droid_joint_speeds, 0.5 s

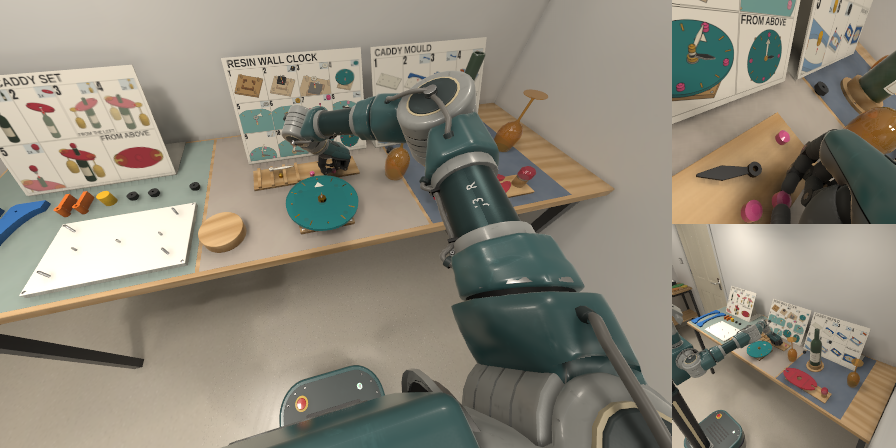R joints 100 15 -123 63 -101 84 -61, 683 -149 14, 0 0 -100, 34 -94 0, 4, tips 18 33 106, 18 59 108, 7 44 65, -10 41 58, -21 40 53. Torso joints 580. Base. Head -14 53. Camera 127 -20 493, 58 -14 -80, -24 -97 0

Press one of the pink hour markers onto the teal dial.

[0.20, -0.04, 0.06, 0.36, 0.12, 0.22, 0.25, 1.00, 0.000, 0.000, 0.000, 0.000, 0.000, 0.000, 0.000, 0.002, -0.004, 0.000, 0.000, 0.000, -0.001, 0.002, -0.002, 0.000, 0.000, 0.000, 0.000, 0.00, 0.00]
